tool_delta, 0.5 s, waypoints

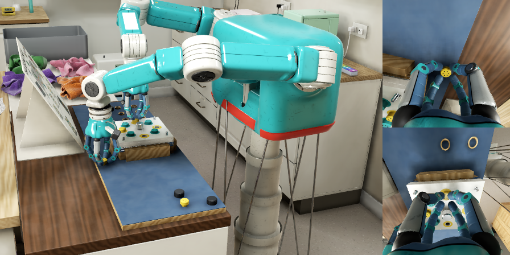R -155 559 1428, 1 100 1, 88 0 -47, 14, tips 0 -14 123, 13 0 123, 0 14 123, -14 0 123. L -227 622 1246, 1 100 1, -17 1 -99, 23, tips 0 18 123, 18 0 123, 0 -18 123, -18 0 123. Base. Camera 656, 1 39 92, 100 -3 0

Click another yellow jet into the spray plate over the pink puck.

R501500515500500500486t500506498i491500497m500491497r509500497 L500500488500500500478t500482490i474500485m500525486r525500485 B500500500
